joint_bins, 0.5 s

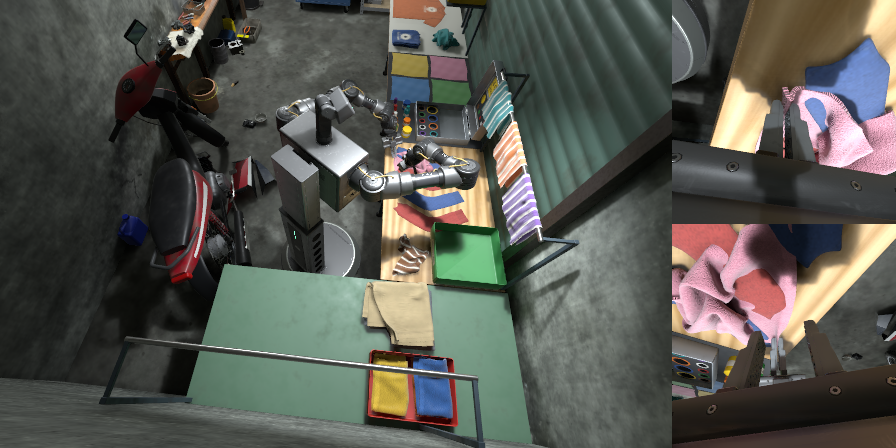R joints 98 43 -109 130 -56 -19 96, 470 -188 930, 29 30 -91, -93 29 -21, 42. L joints 85 1 -116 63 -41 20 32, 583 -48 819, -5 -43 -90, 79 -57 23, 4. Torso joints 734. Base. Camera -589 -667 2278, 36 32 -88, 70 -72 2

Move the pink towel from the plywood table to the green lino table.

128 128 128 128 128 128 128 97 132 153 138 168 133 100 138 6 128 128 128 128
